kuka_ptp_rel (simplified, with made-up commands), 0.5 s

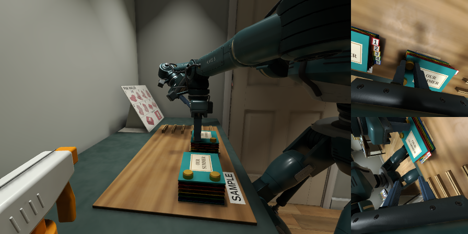R joints 90 63 -100 85 -41 99 -25, 382 -283 812, -51 59 -62, 47 -41 -78, 42. L joints 85 -3 -96 78 86 -83 -112, 420 -99 717, 0 0 -100, -23 -97 0, 20. Torso joints 219. Base. Camera 578 389 887, -17 -96 -21, -98 17 0

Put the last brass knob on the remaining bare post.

R: PTP_REL {A1 0.05, A2 0.04, A3 0.01, A4 0.08, A5 0.01, A6 0.00, A7 0.05}
L: PTP_REL {A1 0.90, A2 -0.10, A3 -0.79, A4 0.08, A5 1.20, A6 0.51, A7 -51.97}
L: GRIP(11.6)
